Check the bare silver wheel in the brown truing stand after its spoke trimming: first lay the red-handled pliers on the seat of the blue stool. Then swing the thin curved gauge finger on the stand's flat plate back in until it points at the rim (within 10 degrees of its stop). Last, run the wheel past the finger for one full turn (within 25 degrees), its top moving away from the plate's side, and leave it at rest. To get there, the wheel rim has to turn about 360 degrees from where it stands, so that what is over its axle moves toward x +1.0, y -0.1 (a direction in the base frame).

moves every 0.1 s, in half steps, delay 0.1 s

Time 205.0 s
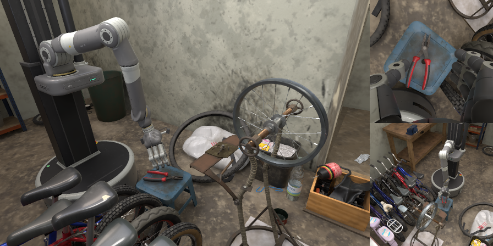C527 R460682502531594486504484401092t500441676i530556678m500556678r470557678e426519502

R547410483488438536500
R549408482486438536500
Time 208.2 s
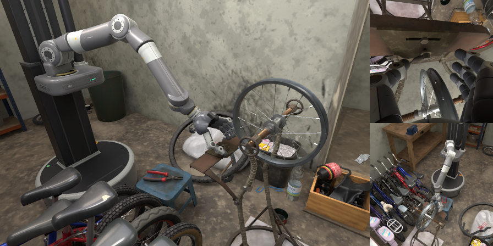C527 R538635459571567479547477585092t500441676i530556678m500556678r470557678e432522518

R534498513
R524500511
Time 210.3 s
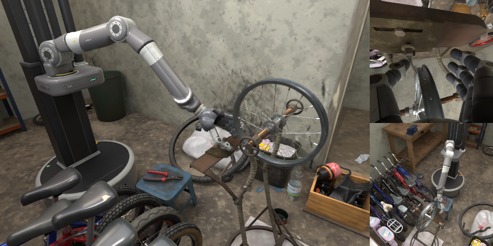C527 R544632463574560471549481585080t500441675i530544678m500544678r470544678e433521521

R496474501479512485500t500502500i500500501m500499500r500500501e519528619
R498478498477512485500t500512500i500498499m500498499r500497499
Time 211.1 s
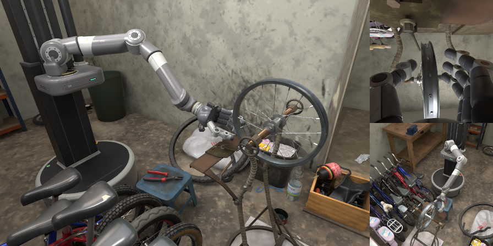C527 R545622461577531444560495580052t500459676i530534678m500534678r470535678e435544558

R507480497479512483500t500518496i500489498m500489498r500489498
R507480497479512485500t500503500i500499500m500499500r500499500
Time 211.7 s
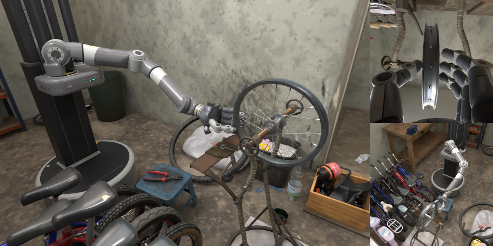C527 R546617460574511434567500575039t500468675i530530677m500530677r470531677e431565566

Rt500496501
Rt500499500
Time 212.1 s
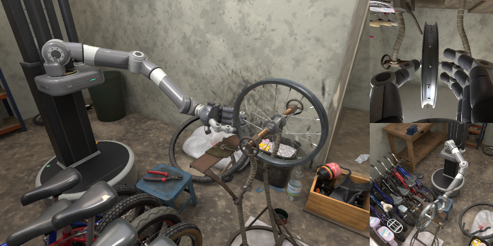C527 R547617460574510433567499574047t500463676i530533678m500533678r470533678e430567566

Rt500509498i500497500m500497500r500496499
Rt500500501i500498500m500498500r500497500
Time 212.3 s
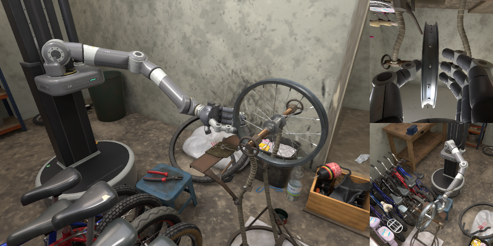C527 R546617460573510433567500574036t500469676i530529678m500528678r470528678e430567566

Rt500498500i500496500m500496500r500495500
Rr500496500
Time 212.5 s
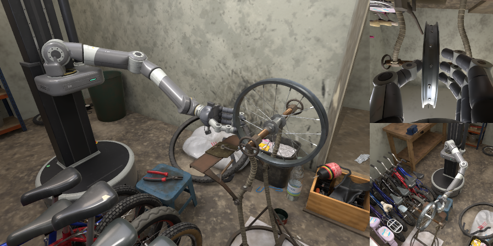C527 R546617460574510433567500574037t500468676i530529678m500529678r470528678e430567566

Ri500496500r500496500
Rt500503499i500500501m500501500r500499500
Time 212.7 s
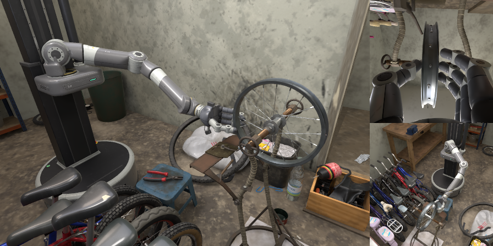C527 R547617460574510433567500574035t500467676i530525678m500525678r470524678e430567566

Rt500514496i500495498m500495498r500494498
Rt500525492i500490497m500489497r500489497
Rt500529489i500486496m500486496r500487496
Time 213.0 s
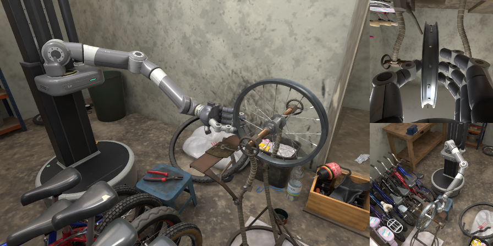C527 R547617460574510433567500574033t500469675i530525678m500525677r470523677e430567566

Ri500490497m500485496
Rt500526490i500490497m500483495r500488496
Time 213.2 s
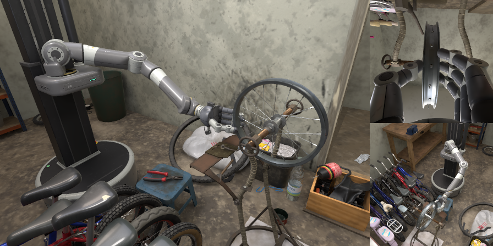C527 R546617459573510433567500574030t500472675i530520676m500525677r470520677e430567566

Rt500525490m500484495r500489496
R499498504t500524491i500491497
Rt500523492m500485496r500490497
Rt500522492r500491497
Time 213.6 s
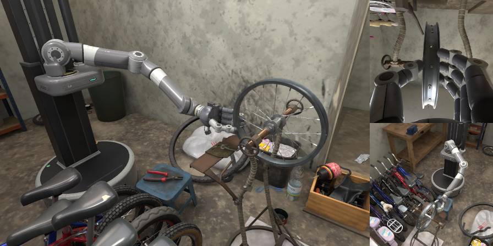C527 R546617459574511433567500574029t500472675i530520677m500525677r470520677e430567566

R499494506t500516495i500494498m500490497r500494498
R493472513t500505498i500498499m500497499r500498499
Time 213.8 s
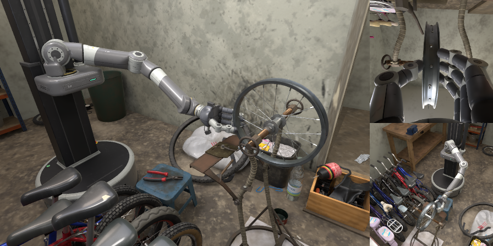C527 R546617459574511433567500574030t500472675i530520677m500525677r470520677e430566566

R488442518t500499500i500501500m500501500r500501500
R490410518t500498500i500503500m500502500r500501499
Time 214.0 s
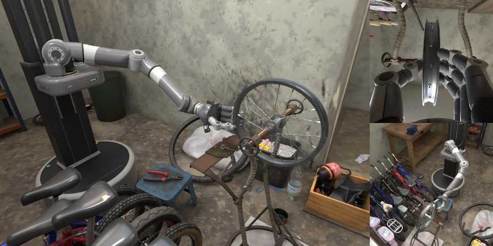C527 R545611461574511433567500574033t500469675i530519676m500525678r470523678e430562570

R496388507t500498500i500505501m500504500r500501499
R508380491t500499499i500507501m500505500r500504499
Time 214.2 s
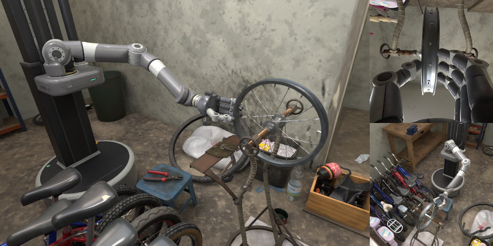C527 R544603462574511433567500574036t500467676i530522676m500526678r470523678e430558572

R521386480t500493499i500514501m500509500r500514500
R533394468t500492499i500513501
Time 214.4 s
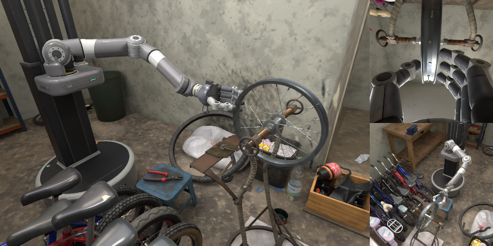C527 R546590461574510433567500574040t500466676i530525677m500529678r470525677e431547573

R541406462t500493500i500509501r500509501
R537430463t500499501
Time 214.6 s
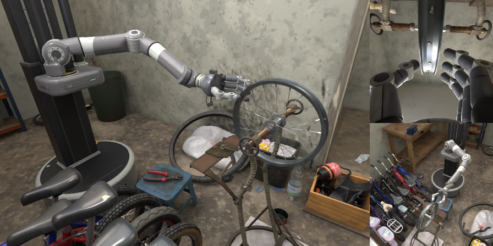C527 R550578457574510433567500574051t500461675i530535677m500535678r470535678e432540570

R528458473
R517480487
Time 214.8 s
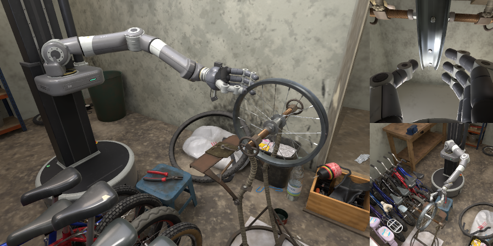C527 R555571453573510433567500574052t500460676i530536678m500536678r470537678e434537563

R505494495
R502498498
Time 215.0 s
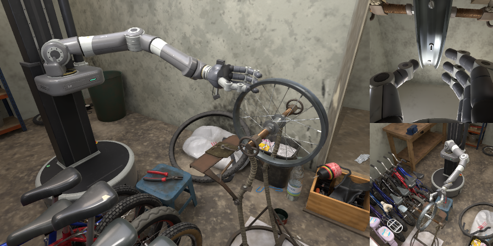C527 R555570452573510433567500574052t500461676i530536678m500536678r470537678e434537562

R500498498
hold
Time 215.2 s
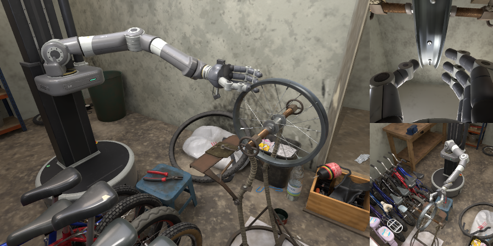C527 R556570452574510433567500574052t500461676i530536678m500536678r470537678e434537562

hold
hold
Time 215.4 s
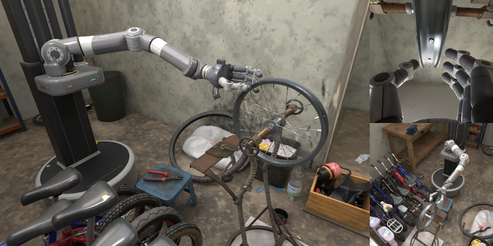C527 R556570452574510433567500574052t500461676i530536678m500536678r470537678e434537562

hold
hold
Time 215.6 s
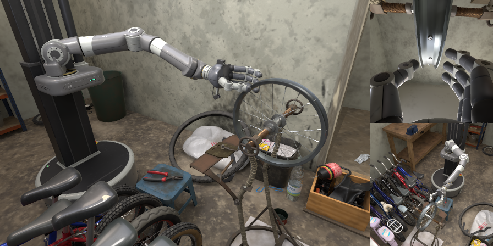C527 R556570452574510433567500574052t500461676i530536678m500536678r470537678e434537562

hold
hold
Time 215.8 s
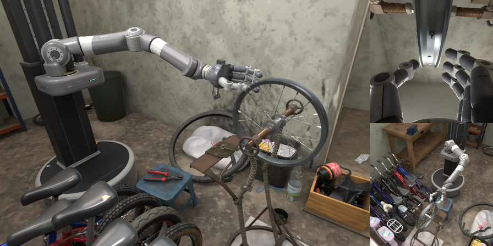C527 R556570452574510433567500574052t500461676i530536678m500536678r470537678e434537562

hold
hold
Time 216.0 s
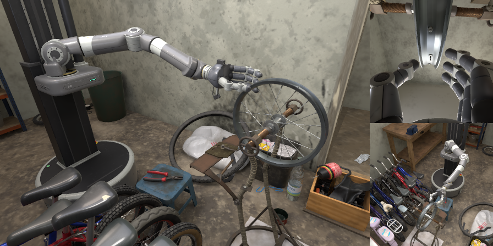C527 R556570452574510433567500574052t500461676i530536678m500536678r470537678e434537562

hold
hold
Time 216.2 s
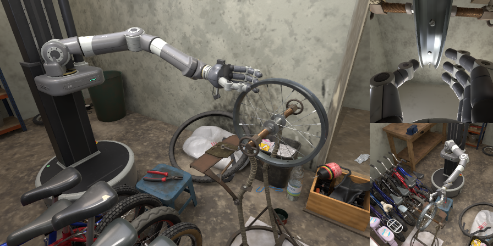C527 R556570452574510433567500574052t500461676i530536678m500536678r470537678e434537562

hold
hold
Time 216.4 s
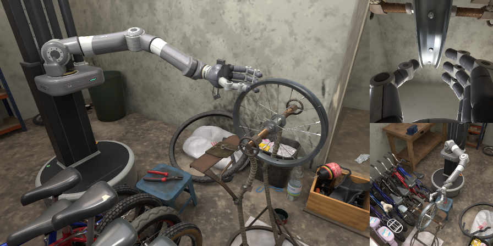C527 R556570452574510433567500574052t500461676i530536678m500536678r470537678e434537562

hold
hold
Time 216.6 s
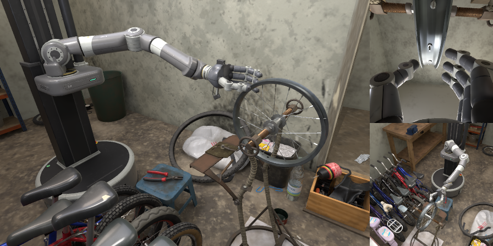C527 R556570452574510433567500574052t500461676i530536678m500536678r470537678e434537562

hold
hold
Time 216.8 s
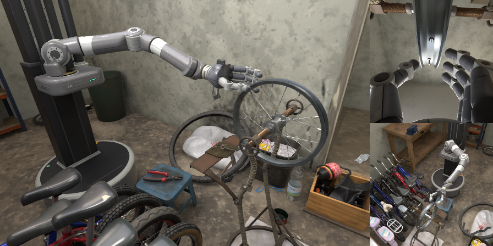C527 R556570452574510433567500574052t500461676i530536678m500536678r470537678e434537562

hold
hold
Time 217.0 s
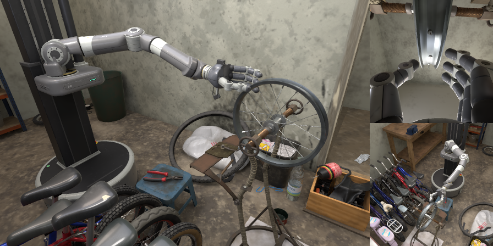C527 R556570452574510433567500574052t500461676i530536678m500536678r470537678e434537562

hold
hold
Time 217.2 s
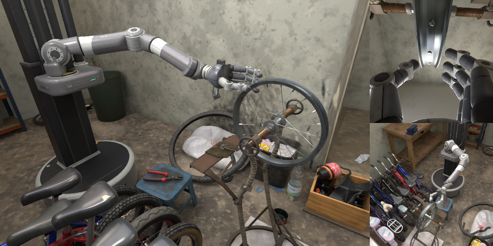C527 R556570452574510433567500574052t500461676i530536678m500536678r470537678e434537562

hold
hold
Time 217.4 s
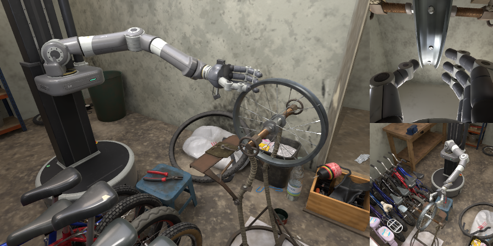C527 R556570452574510433567500574052t500461676i530536678m500536678r470537678e434537562

hold
hold
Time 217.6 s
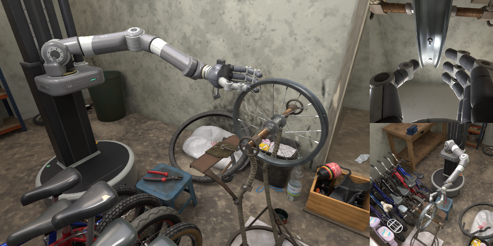C527 R556570452574510433567500574052t500461676i530536678m500536678r470537678e434537562

hold
hold
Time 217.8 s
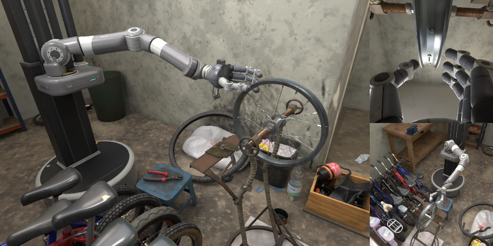C527 R556570452574510433567500574052t500461676i530536678m500536678r470537678e434537562

hold
hold
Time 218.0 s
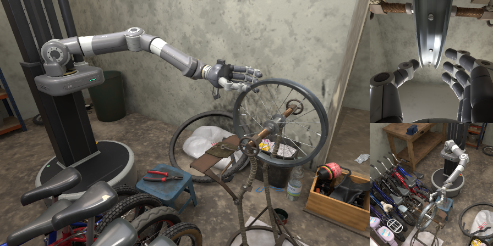C527 R556570452574510433567500574052t500461676i530536678m500536678r470537678e434537562

hold
hold
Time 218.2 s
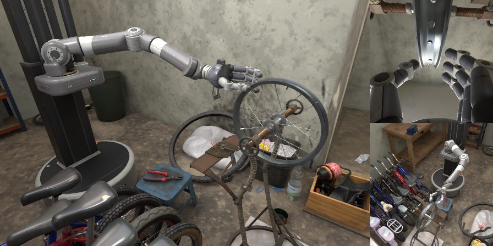C527 R556570452574510433567500574052t500461676i530536678m500536678r470537678e434537562

Rt500506500i500495500m500495500r500494500
Rt500512500i500489500m500489500r500488500
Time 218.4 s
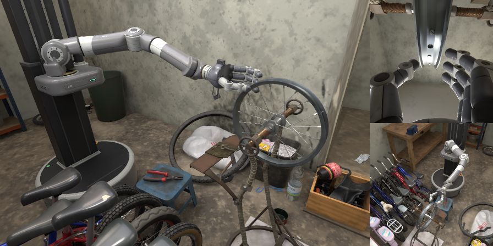C527 R556570452574510433567500574051t500461676i530536678m500536678r470537678e434537562

Rt500512500i500489500m500489500r500488500
Rt500505499i500498500m500499500r500498500
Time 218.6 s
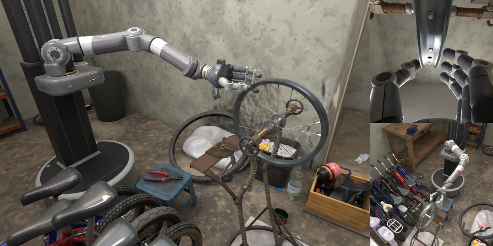C527 R555570452574510433567500574039t500467676i530530678m500529678r470529678e434537562

Rt500512496i500498499m500498499r500498499
Rt500517493i500496498m500496498r500496497
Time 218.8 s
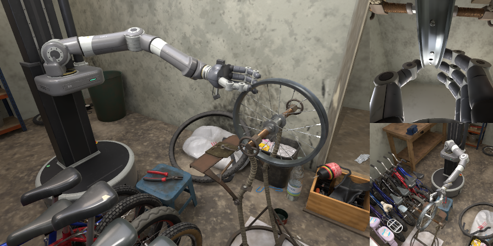C527 R555570451573510433568500574035t500469676i530528678m500528678r470527678e434537562

R502500502t500520492i500493497m500493497r500493497
Rt500521491i500492497m500491497r500492497
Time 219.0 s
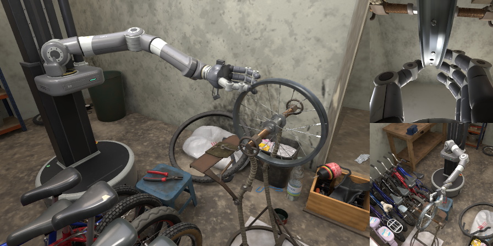C527 R555571451573510433568499574031t500473674i530524676m500528677r470523676e434537562

Rt500520492m500489497
Rt500523492i500493499m500484497r500492499
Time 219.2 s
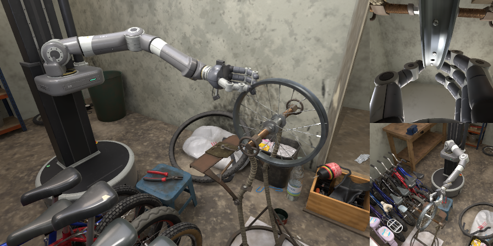C527 R555571450573510433568499574030t500474674i530520674m500528677r470519675e434537561

Rt500522492m500484496
R500500502500500500500i500496500m500483496
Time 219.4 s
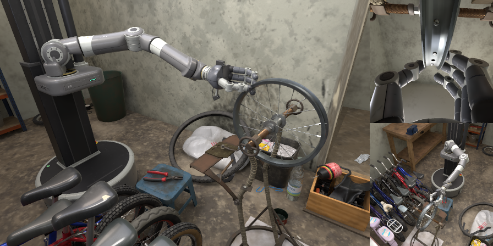C527 R555571450573510433568499574030t500475674i530517674m500529677r470515674e434536561

R502500502t500522492i500496500m500481495
Ri500496499m500479494r500498499
